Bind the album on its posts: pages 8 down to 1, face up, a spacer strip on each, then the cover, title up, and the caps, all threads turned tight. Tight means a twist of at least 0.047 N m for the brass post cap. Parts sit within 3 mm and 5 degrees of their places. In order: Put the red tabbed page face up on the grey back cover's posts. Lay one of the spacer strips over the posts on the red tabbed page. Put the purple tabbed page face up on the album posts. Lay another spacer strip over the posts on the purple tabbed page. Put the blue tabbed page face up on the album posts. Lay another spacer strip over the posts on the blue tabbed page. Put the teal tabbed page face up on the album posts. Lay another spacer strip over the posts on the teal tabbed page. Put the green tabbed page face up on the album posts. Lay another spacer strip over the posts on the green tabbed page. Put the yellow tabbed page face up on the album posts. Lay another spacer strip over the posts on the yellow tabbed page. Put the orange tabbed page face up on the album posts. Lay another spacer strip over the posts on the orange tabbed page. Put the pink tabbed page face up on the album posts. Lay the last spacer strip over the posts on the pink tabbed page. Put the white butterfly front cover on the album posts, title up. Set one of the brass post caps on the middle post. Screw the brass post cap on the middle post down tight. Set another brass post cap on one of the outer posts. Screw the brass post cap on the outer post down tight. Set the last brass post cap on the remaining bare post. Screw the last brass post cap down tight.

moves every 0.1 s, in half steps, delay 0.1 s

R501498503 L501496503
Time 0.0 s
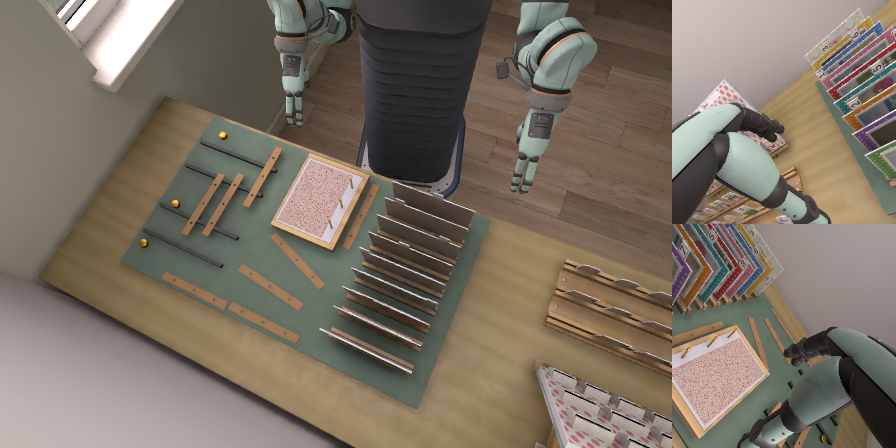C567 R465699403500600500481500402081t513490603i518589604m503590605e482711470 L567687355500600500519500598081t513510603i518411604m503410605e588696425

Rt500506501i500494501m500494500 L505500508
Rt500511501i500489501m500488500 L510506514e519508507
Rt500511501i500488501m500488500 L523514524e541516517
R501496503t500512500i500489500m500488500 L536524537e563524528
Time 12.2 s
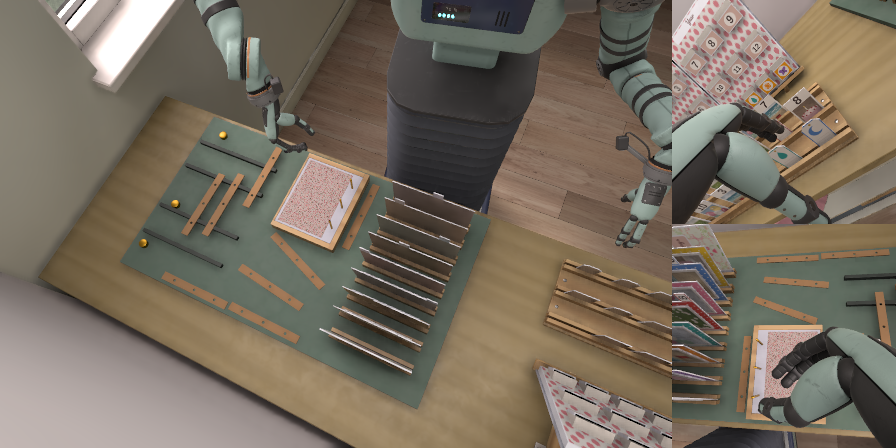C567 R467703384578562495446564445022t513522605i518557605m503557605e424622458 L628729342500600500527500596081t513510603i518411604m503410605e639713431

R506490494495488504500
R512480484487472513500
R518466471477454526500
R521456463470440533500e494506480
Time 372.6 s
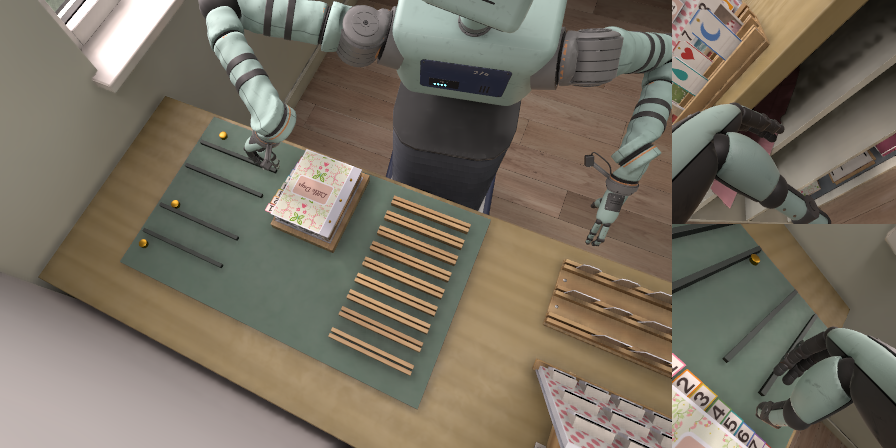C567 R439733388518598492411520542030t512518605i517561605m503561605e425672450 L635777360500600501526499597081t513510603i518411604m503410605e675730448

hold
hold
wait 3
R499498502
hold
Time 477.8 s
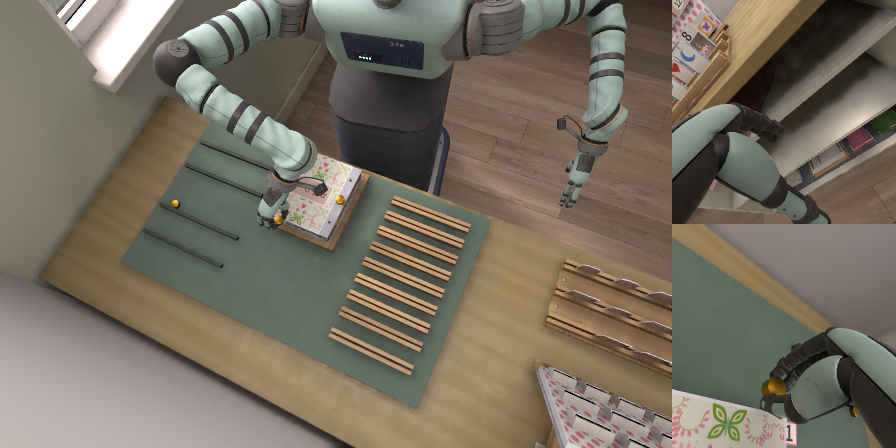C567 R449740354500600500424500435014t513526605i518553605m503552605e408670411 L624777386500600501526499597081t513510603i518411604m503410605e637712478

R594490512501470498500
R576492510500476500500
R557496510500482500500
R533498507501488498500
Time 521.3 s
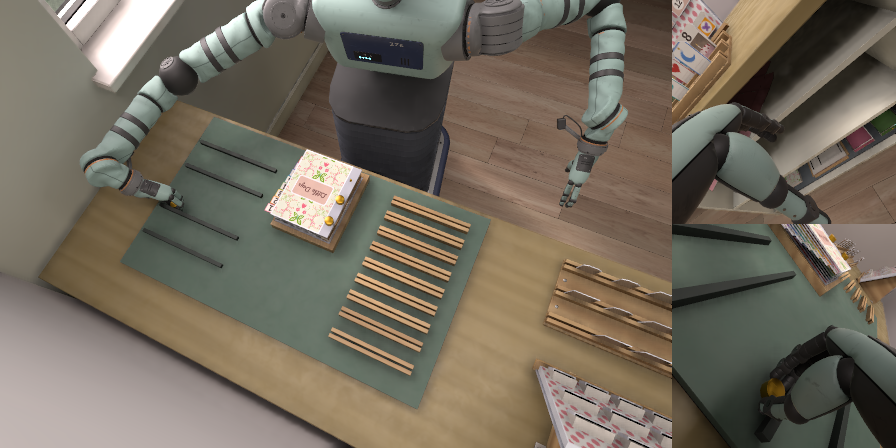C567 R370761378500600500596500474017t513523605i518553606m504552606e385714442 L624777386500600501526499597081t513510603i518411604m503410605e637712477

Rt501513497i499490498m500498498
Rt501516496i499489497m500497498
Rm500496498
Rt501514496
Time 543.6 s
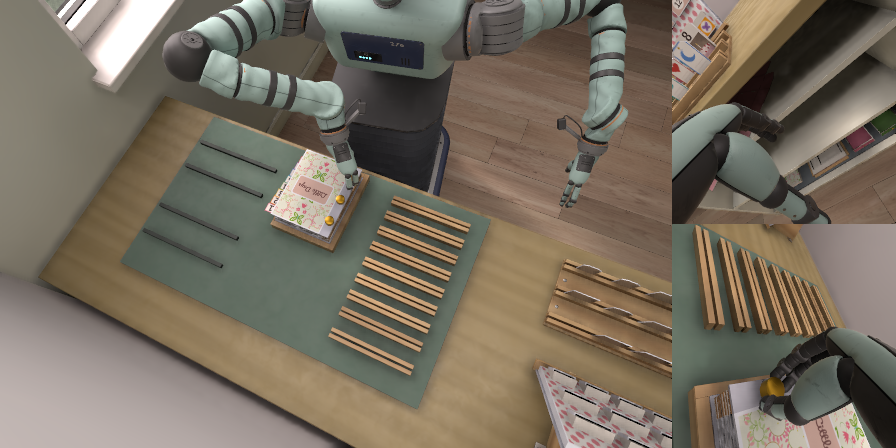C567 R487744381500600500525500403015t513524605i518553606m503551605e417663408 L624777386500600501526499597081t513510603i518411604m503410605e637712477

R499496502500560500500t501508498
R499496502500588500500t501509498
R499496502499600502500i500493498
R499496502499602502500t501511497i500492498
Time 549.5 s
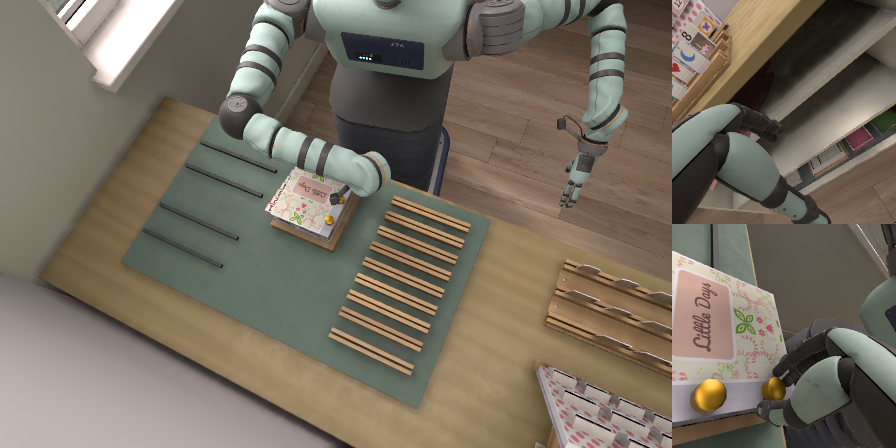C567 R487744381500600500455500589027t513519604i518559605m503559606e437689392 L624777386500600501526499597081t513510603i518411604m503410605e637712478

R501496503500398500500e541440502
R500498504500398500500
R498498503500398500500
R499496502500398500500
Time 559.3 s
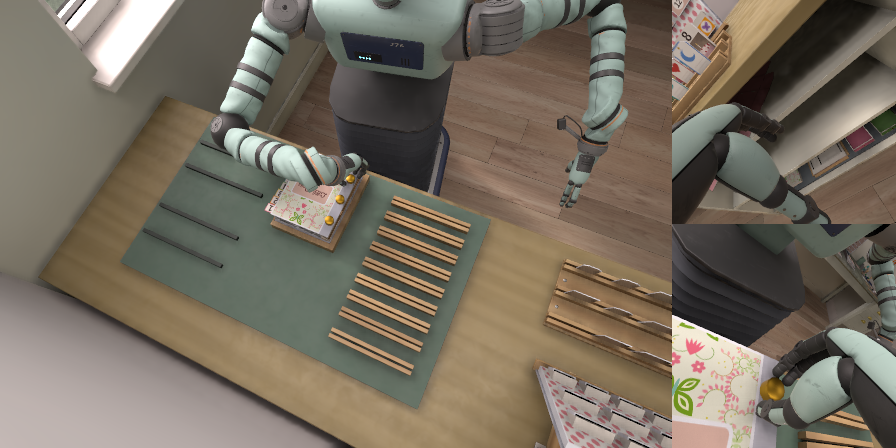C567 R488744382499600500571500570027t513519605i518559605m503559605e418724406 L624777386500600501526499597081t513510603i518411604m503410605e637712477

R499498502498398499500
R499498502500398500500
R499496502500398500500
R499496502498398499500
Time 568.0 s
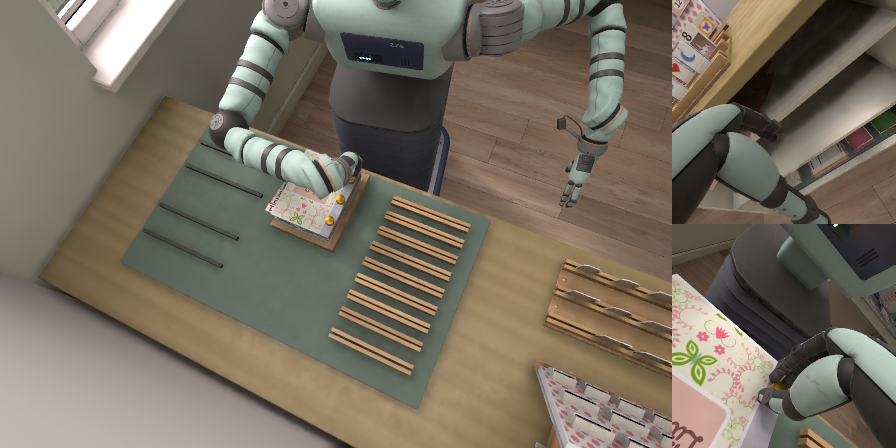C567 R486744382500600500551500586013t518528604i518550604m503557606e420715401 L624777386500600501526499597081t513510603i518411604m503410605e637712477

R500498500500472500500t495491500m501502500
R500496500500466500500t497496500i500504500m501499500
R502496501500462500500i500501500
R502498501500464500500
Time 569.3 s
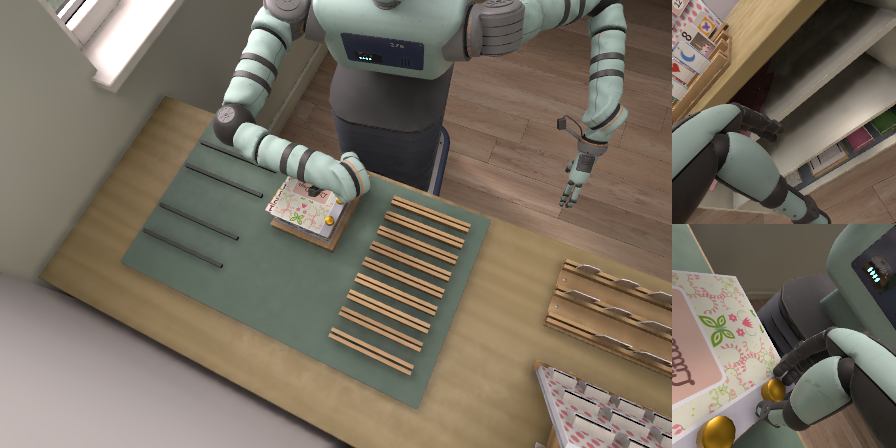C567 R487744381500600500505500600028t513519604i518559605m503560605e428702395 L624777386500600501526499597081t513510603i518411604m503410605e637712478

R498496503i500496500m500495500
Rt500504500i500495500m500495500
Rt500504500i500495500m500495500
Rt500499500i500495500m500495500
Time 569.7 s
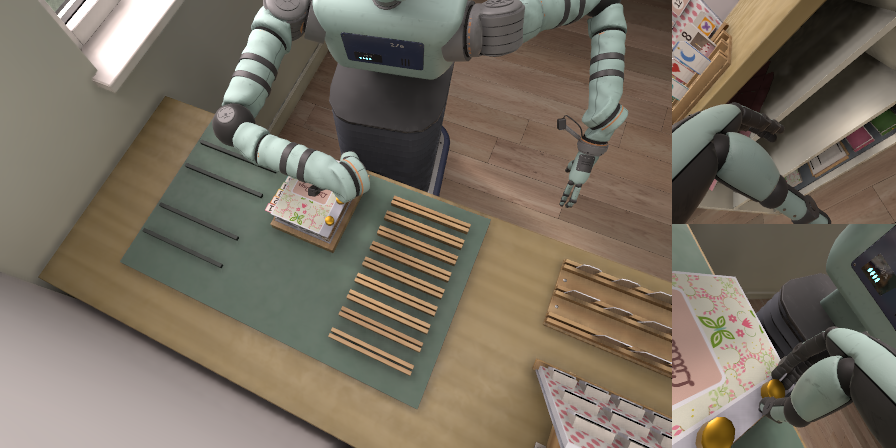C567 R487744381500600500505500600018t512523604i518554605m503554605e428702395 L624777386500600501526499597081t513510603i518411604m503410605e637712478

Rt500501500i500499500m500499500
Rt501506499i500497499m500498499
Rt501512497i500494498m500497498
Rt501514496i500492497m500496498
hold
R501498503500504500500t501511497i499493498m500494498
R502496501500512500500t501509498i499494499m500495499
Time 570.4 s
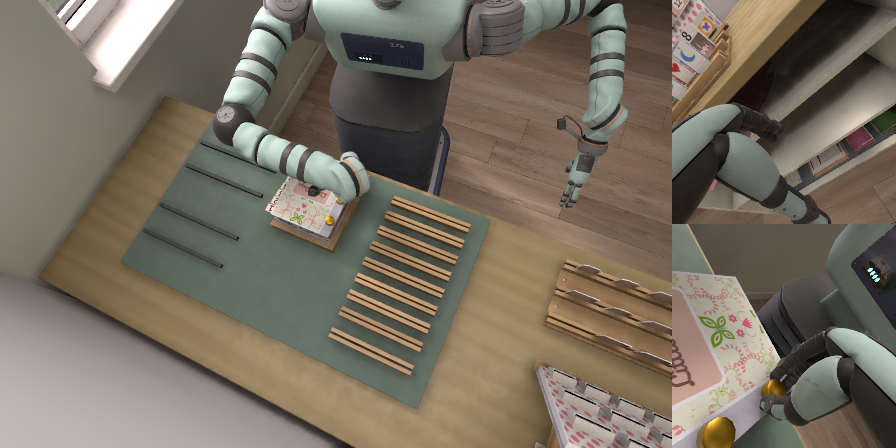C567 R487744381500600500505500600015t513525604i518552605m503553605e428702395 L624777386500600501526499597081t513510603i518411604m503410605e637712478

R501496503500526500500e489530510
R499498502498536499500t500511497i499492498m501495498
R499498502498540499500t501513496i499492497
R499498502500538500500t502514496i499491497m501494497
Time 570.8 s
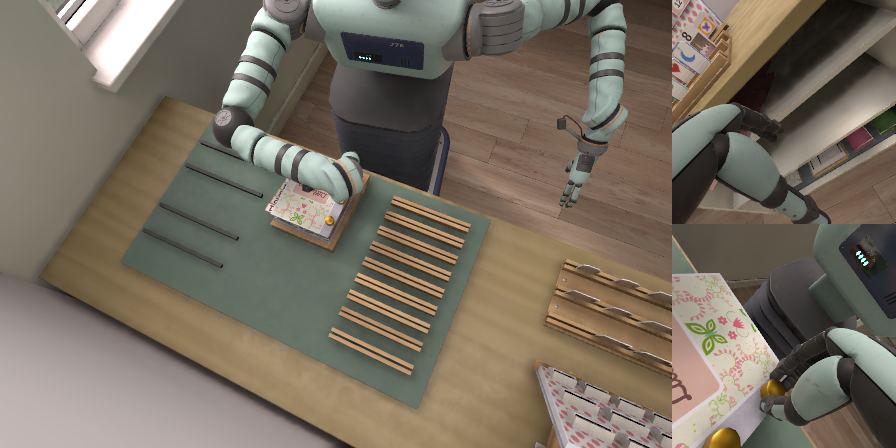C567 R487744381500600500523500597015t512525604i518552606m503552606e425707397 L624777386500600501526499597081t513510603i518411604m503410605e637712478

R500498500500526500500t504514496
hold
hold
R499498502
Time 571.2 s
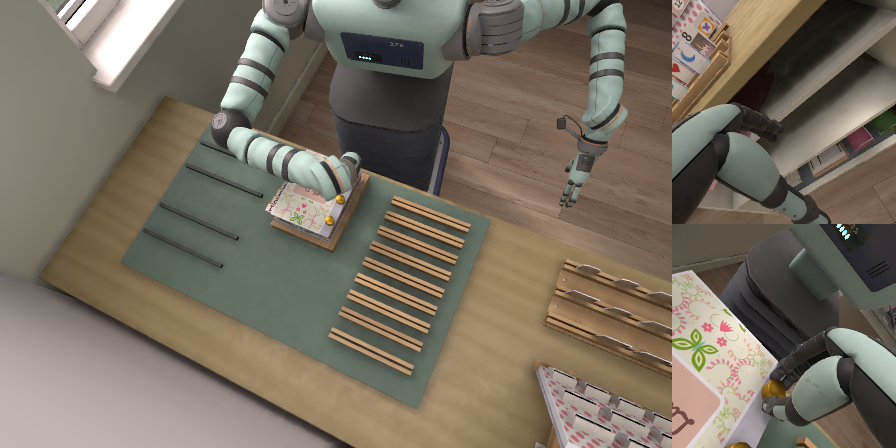C567 R487744382500600500540500591015t510525604i518552605m504553606e423712399 L624777386500600501526499597081t513510603i518411604m503410605e637712477

hold
hold
hold
R499498502t506514496
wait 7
Rt507514496
Rt504508498i500496498m500496498
R502498501t500501500i500499500m500499500
Rt499499500i500501500m500501500
R500496500t500499500i500502500m500502500
Rt500498500i499502500m500502500
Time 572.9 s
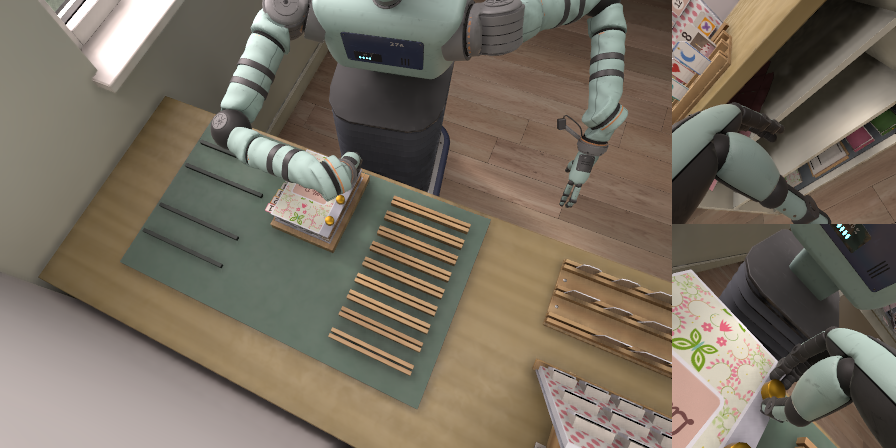C567 R487744381500600500540500591018t511523605i518553605m504555606e422712399 L624777386500600501526499597081t513510603i518411604m503410605e637712477

Rt500497500i499502500m500503500
R501498503t501493500i499509500m500507500
Rt501488500i500516499m500512499
Rt502490500i500513500
Ri500506500
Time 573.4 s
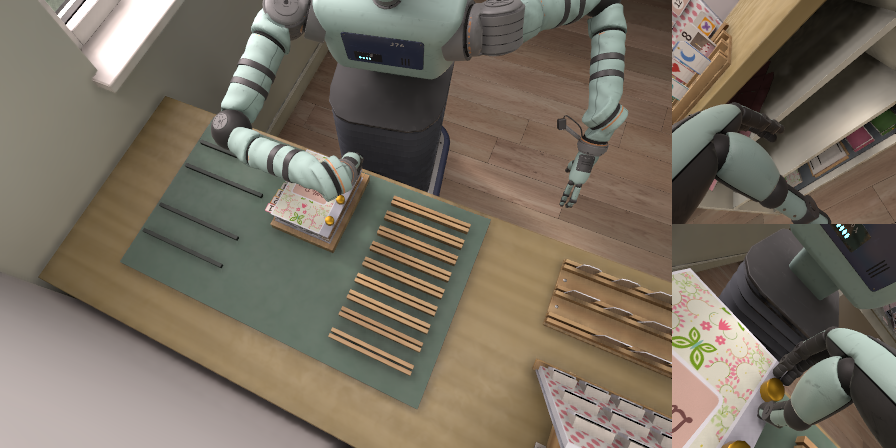C567 R488744381500600500541500591033t511517605i517562605m504562606e423712399 L624777386500600501526499597081t513510603i518411604m503410605e637712477

hold
hold
R499496502
R499492502
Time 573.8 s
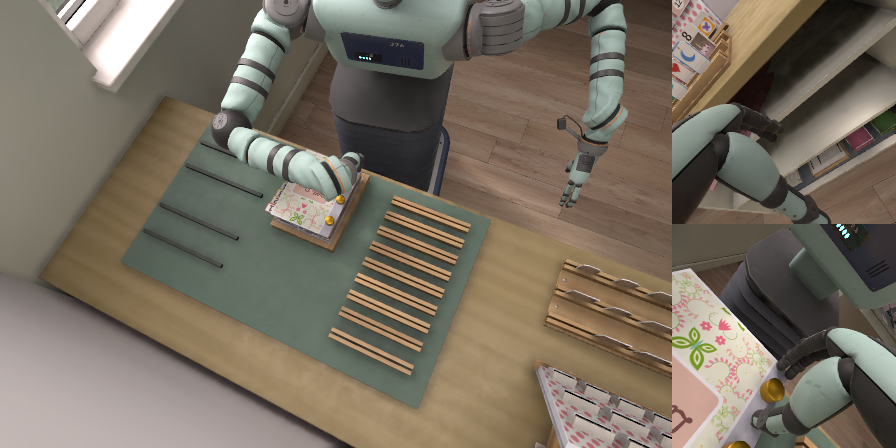C567 R488744381500600500541500591045t513510605i517568605m504568605e423712399 L624777386500600501526499597081t513510603i518411604m503410605e637712478

R498486503
R497478505
R491466506
R479452511
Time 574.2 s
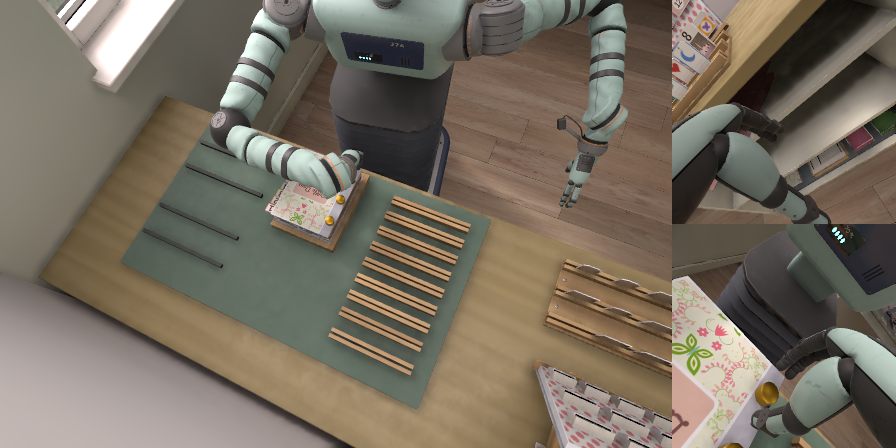C567 R487741382500600500541500591045t513510605i517568605m504568605e422711399 L624777386500600501526499597081t513510603i518411604m503410605e637712478

R462444519
R447438528
R434434534
R425432536
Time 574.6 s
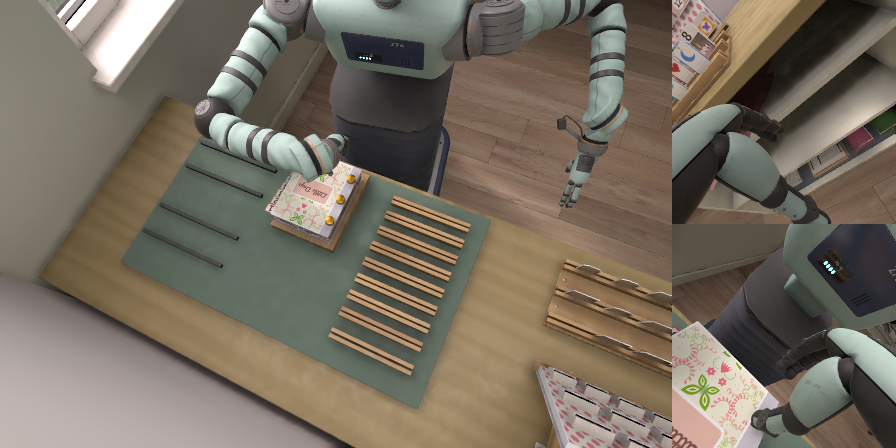C567 R478728386500600499541501591045t513510605i517568605m504568605e415704402 L624777386500600501526499597081t513510603i518411604m503410605e637712478

R427438537
R436448533
R453458525
R469472516
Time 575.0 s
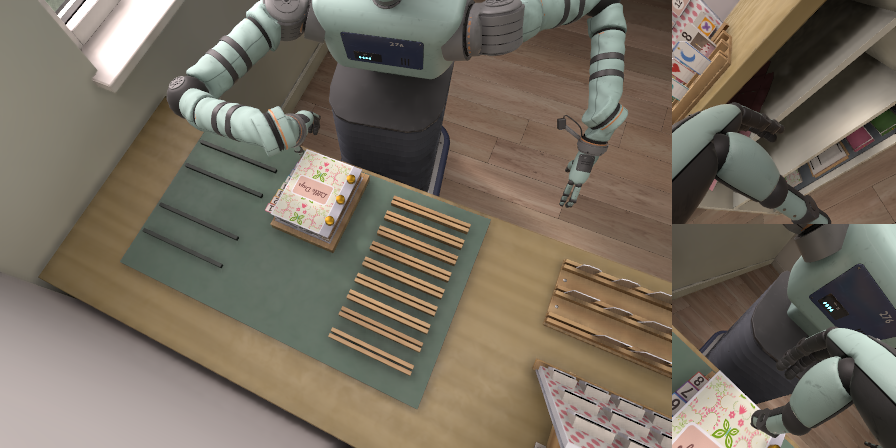C567 R463716393500600499541501591045t513510605i517568605m504568605e403696410 L624777386500600501526499597081t513510603i518411604m503410605e637712478

R482484510e492494509
hold
hold
hold
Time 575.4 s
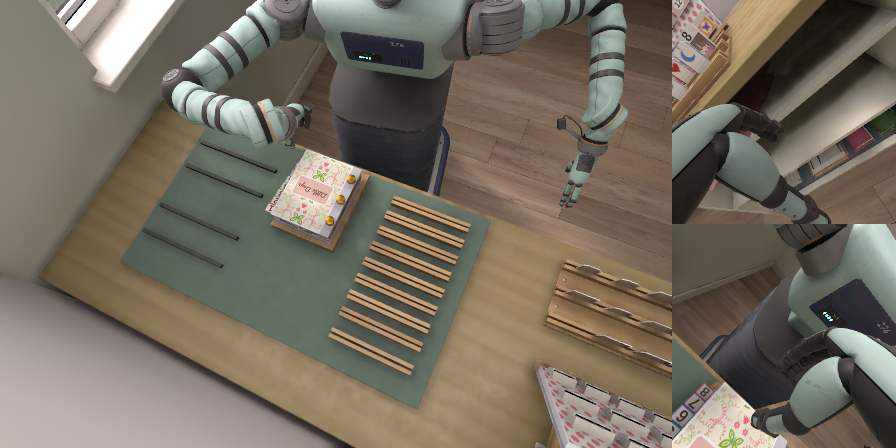C567 R460713394500600500541500591045t513510605i517568605m504568605e400693413 L624777386500600501526499597081t513510603i518411604m503410605e637712477

hold
hold
hold
hold
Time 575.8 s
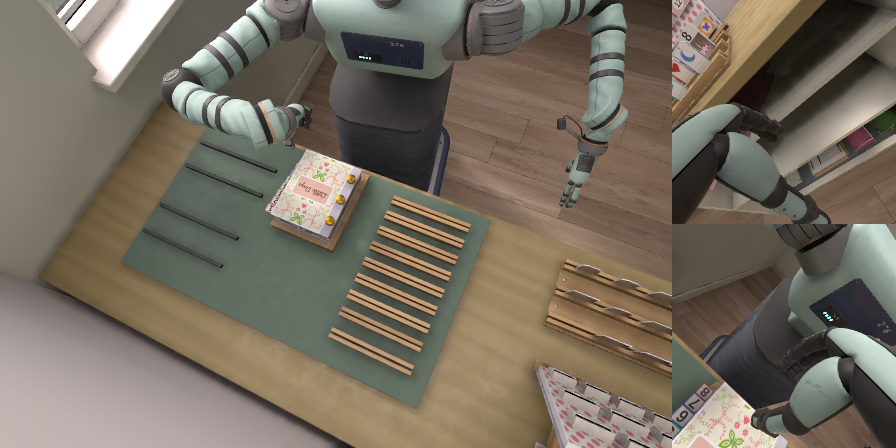C567 R460713394500600500541500591045t513510605i517568605m504568605e400693413 L624777386500600501526499597081t513510603i518411604m503410605e637712477

hold
hold
hold
hold
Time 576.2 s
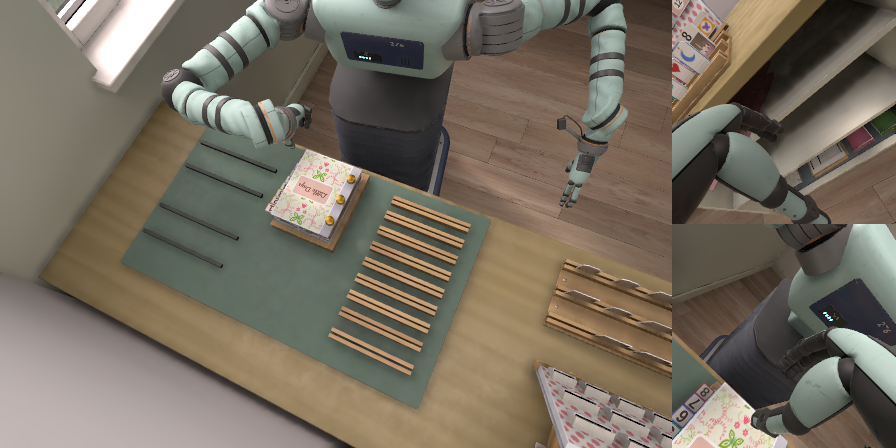C567 R460713394500600500541500591045t513510605i517568605m504568605e400693413 L624777386500600501526499597081t513510603i518411604m503410605e637712477

done
